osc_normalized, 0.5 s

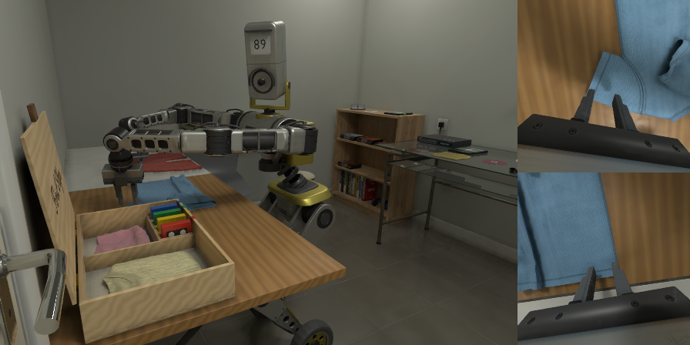R 494 -270 39, 0 24 -97, 100 -1 0, 29. L 575 8 46, -9 -21 -97, -92 38 0, 33. Base. Camera 738 1091 423, -49 -83 -27, -86 51 1

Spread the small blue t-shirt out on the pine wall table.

[-0.003, -0.009, -0.077, 0.000, 0.000, 0.000, 0.47, 0.021, -0.005, -0.104, 0.100, -0.048, -0.210, 0.40, 0.000, 0.000, 0.000]
